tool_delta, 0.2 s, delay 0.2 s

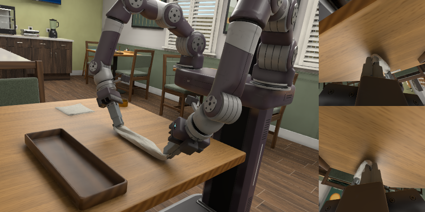R -113 299 828, 44 76 -49, 33 37 87, 5. L 60 300 634, -41 76 50, -91 -36 -20, 5. Base. Camera 332, 3 26 96, 99 -10 0

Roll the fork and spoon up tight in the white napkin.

R502500499500501511499 L502501497500501488498
